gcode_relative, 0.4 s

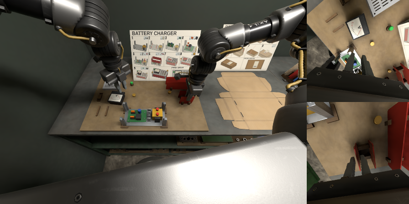R 435 -272 81, 0 0 -100, 98 -19 0, 17. L 490 69 165, 0 0 -100, 59 -81 0, 21. Base. Head -11 55. Camera 122 -14 544, 56 -11 -82, -19 -98 0

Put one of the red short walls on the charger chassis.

T1 G91 G1 X-0.8 Y0.3 Z-0.5 A0.0 B0.2 C0.0 S0.0
